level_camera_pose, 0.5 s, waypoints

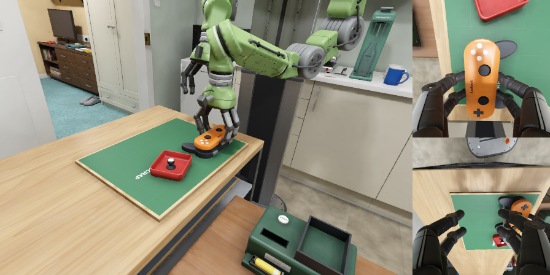R -11 217 712, -16 96 -23, 82 0 -57, 60, tips 18 -38 146, 18 38 146, -18 38 146, -18 -38 147. L 45 299 579, 0 100 0, -82 0 57, 49, tips 18 32 146, 18 -33 146, -18 -33 146, -18 33 146. Base. Camera 346, 3 47 88, 100 -6 0
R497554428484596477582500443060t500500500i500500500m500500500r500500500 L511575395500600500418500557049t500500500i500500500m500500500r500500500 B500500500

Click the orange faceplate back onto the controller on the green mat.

Rr500500499 L511580395500600500418500557034t500471490i500542483m500542482r500458483
